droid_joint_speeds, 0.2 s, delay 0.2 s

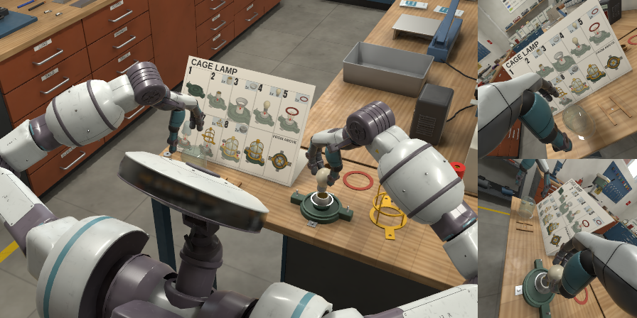R joints 111 41 -55 112 -99 81 -169, 708 -53 128, 1 0 -100, 58 81 1, 35, tips 21 31 153, 33 86 154, 9 87 154. L joints 110 73 -53 121 71 -84 43, 677 358 145, 1 0 -100, -100 1 -1, 103, tips 21 4 154, 34 -119 155, 9 -119 154. Torso joints 298. Base. Camera -391 -361 1021, 71 36 -60, 45 -89 -1

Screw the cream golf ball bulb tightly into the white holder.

[0.00, 0.00, 0.00, 0.00, 0.00, 0.00, 0.00, 0.83, 0.000, 0.000, 0.000, 0.000, 0.000, 0.000, 0.000, 0.000, 0.000, 0.00, 0.00, 0.00, 0.00, 0.00, 0.00, 0.00, 0.14, 0.000, 0.000, 0.000, 0.000, 0.000, 0.000, 0.000, 0.000, 0.000, 0.000, 0.000, 0.000, 0.00]
